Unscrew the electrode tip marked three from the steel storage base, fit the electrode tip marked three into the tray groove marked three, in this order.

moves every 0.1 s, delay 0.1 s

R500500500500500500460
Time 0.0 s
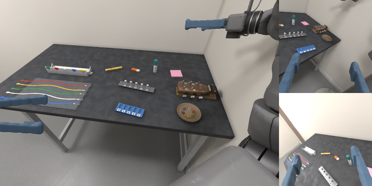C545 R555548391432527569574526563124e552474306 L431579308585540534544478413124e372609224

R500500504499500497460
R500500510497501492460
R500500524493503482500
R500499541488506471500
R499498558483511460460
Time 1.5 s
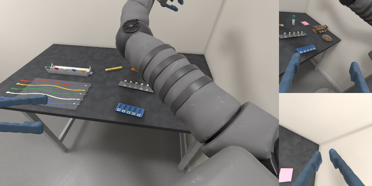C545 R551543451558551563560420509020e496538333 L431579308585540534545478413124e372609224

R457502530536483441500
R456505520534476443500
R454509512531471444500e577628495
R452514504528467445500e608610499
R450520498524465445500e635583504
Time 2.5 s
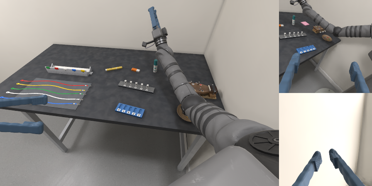C545 R516551459466435568456447428020e555607335 L431579308585539534545478413124e372609224

R466558463502458440500
R473563457499461438500
R478566452496464437500
R483568447495468435500
R487570443495472433500
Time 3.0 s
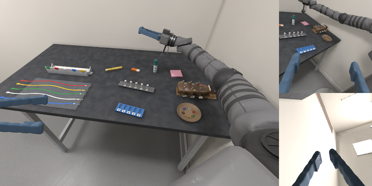C545 R501571446408481534470478407020e580580342 L431579308585540534544478413124e372609224

R491570440497477432500
R495570438499481431500
R499568438503486431500
R502564438508489431500
R505556442512492436500
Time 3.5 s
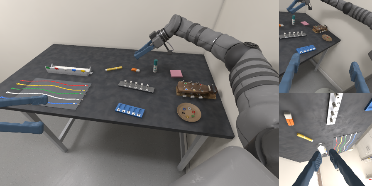C545 R495602419430571503489494401020e583558345 L431579308585540534544478413124e371609224

R506546450515495445500
R506534461515497456500
R505523472513498469500
R503513482509498480500
R502507490505499489500
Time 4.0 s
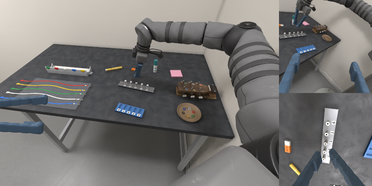C545 R496618402486598516497516401020e576544347 L431579308585540534544478413124e372609224

hold
hold
R500500500
hold
hold
R499503503498505500500
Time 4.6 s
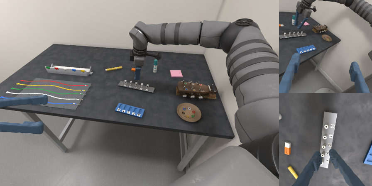C545 R497619400493598519499519402020e574542348 L431579308585540534544478413124e372609224

R497508506496511501500
R496514510492521501500
R496518511488531500500
R497521510486538499500
R497524507486540498500
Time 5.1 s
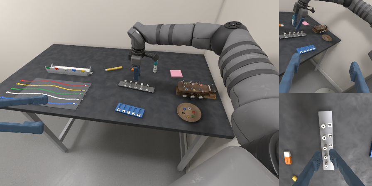C545 R496623403496599511475510404020e568544349 L431579308585540534544478413124e371609224

R498527505490531498500
R499530503494520498500
R499529502497510499500
R500525501
R500519501
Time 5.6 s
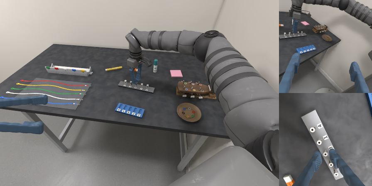C545 R495633405500600500444500417020e557551351 L431579308585540534544478413124e371609224

R500512501
R500507500
hold
hold
hold
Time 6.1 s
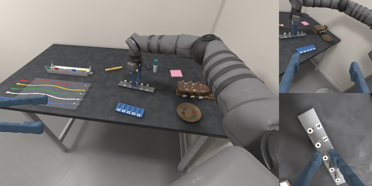C545 R495638405500600500443500418020e556554351 L431579308585540534544478413124e372609224

R500500500500500500480
hold
hold
hold
hold
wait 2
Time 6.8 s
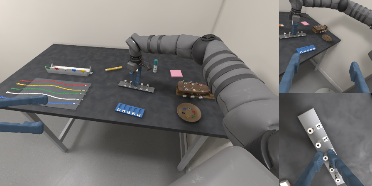C545 R495638405500600500443500418009e556554351 L431579308585540534544478413124e372609224

R500500500500498500500
R500500500500494500500
R500500500500474500500
R500500500500451500500
R500500500500432500500
R500500500500423500500
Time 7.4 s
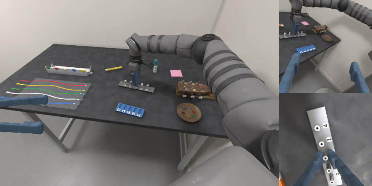C545 R495638405500600500472500404010e556554351 L431579308585540534544478413124e372609224

R500500500500420500500
R500500500500419500500
R500500500500419500500
R500500500500418500500
R500500500500418500500
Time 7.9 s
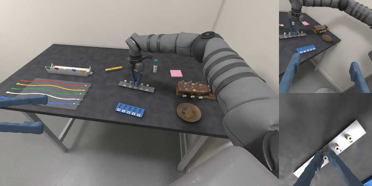C545 R495638405500600500565500424010e555552351 L431579308585540534544478413124e372609224

R500500500500418500500
R500500500500419500500
R500500500500419500500
R500500500500419500500
R500500500500418500500
